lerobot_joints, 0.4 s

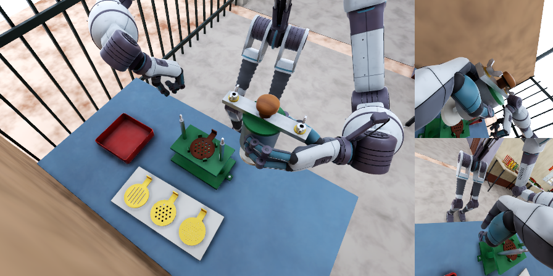R joints 69 53 -52 114 106 -98 -83, 502 -204 215, 1 0 -100, -76 65 -1, 0, tips 22 44 151, 25 72 153, 9 54 92. L joints 33 30 3 112 103 -61 38, 631 167 395, -20 -98 -1, -98 20 0, 81, tips 21 -5 153, 29 -106 154, 5 -107 154. Torso joints 495. Base. Camera 973 209 871, -46 -26 -85, -47 88 -1
{"right_j1.pos": 68.6, "right_j2.pos": 53.3, "right_j3.pos": -51.9, "right_j4.pos": 114.0, "right_j5.pos": 105.6, "right_j6.pos": -97.9, "right_j7.pos": -82.7, "right_grip.pos": 0, "right_thumb_x.pos": 22.5, "right_thumb_y.pos": 43.9, "right_thumb_z.pos": 151.5, "right_index_x.pos": 24.5, "right_index_y.pos": 72.1, "right_index_z.pos": 153.4, "right_middle_x.pos": 8.6, "right_middle_y.pos": 54.1, "right_middle_z.pos": 91.8, "left_j1.pos": 33.1, "left_j2.pos": 30.2, "left_j3.pos": 3.2, "left_j4.pos": 112.2, "left_j5.pos": 103.5, "left_j6.pos": -61.0, "left_j7.pos": 37.9, "left_grip.pos": 68, "left_thumb_x.pos": 20.7, "left_thumb_y.pos": -4.6, "left_thumb_z.pos": 153.3, "left_index_x.pos": 28.5, "left_index_y.pos": -106.0, "left_index_z.pos": 154.4, "left_middle_x.pos": 5.0, "left_middle_y.pos": -106.8, "left_middle_z.pos": 154.1, "t1.pos": 495.0, "forward.pos": 0.0, "left.pos": 0.0, "turn_left.pos": 0.0}

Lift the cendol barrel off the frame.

{"right_j1.pos": 71.4, "right_j2.pos": 44.3, "right_j3.pos": -57.3, "right_j4.pos": 114.4, "right_j5.pos": 100.1, "right_j6.pos": -101.2, "right_j7.pos": -85.2, "right_grip.pos": 7, "right_thumb_x.pos": 21.6, "right_thumb_y.pos": 37.3, "right_thumb_z.pos": 153.0, "right_index_x.pos": 23.5, "right_index_y.pos": 78.2, "right_index_z.pos": 154.7, "right_middle_x.pos": 8.6, "right_middle_y.pos": 54.2, "right_middle_z.pos": 93.4, "left_j1.pos": 33.1, "left_j2.pos": 31.6, "left_j3.pos": 5.7, "left_j4.pos": 109.7, "left_j5.pos": 106.7, "left_j6.pos": -63.4, "left_j7.pos": 35.9, "left_grip.pos": 56, "left_thumb_x.pos": 28.2, "left_thumb_y.pos": -62.7, "left_thumb_z.pos": 141.2, "left_index_x.pos": 29.6, "left_index_y.pos": -68.2, "left_index_z.pos": 148.2, "left_middle_x.pos": 6.6, "left_middle_y.pos": -87.5, "left_middle_z.pos": 151.1, "t1.pos": 495.6, "forward.pos": 0.0, "left.pos": 0.1, "turn_left.pos": 0.0}
